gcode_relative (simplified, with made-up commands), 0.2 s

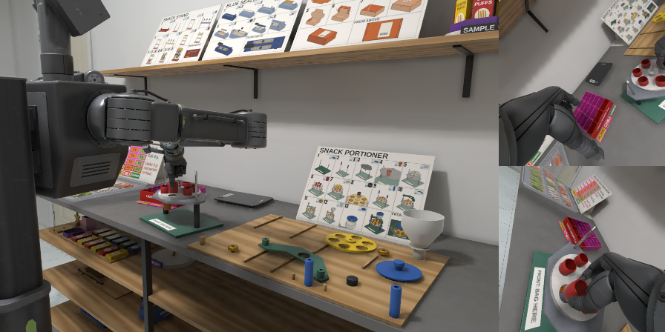R 461 46 156, 0 0 -100, 81 59 0, 16, tips 13 18 105, 13 57 105, 5 38 53, -8 36 47, -18 35 43. L 503 322 331, 0 0 -100, -92 39 0, 54, tips 13 6 104, 12 -85 105, 5 -36 62, -8 -34 55, -18 -32 50. Base. Camera -448 -795 420, 85 50 -16, 51 -86 1

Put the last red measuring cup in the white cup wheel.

T1 G91 G1 X-0.8 Y2.0 Z-6.1 A-0.8 B-0.1 C0.0 S1.0
T2 G91 G1 X0.0 Y0.0 Z0.0 A0.0 B0.0 C0.0 S54.5
